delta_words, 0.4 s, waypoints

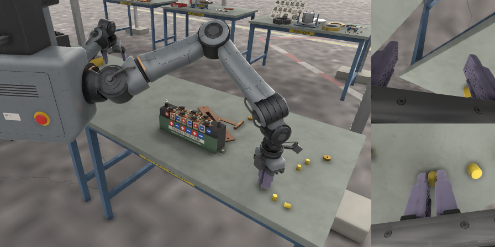R 267 633 664, 0 100 0, 37 0 -93, 13. L -383 476 1447, 2 93 36, -100 0 5, 94. Base. Camera 660, 0 52 85, 100 -1 0

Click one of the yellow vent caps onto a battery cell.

R left 77 up 85 away 107 ccw 22 close 13 B500500500
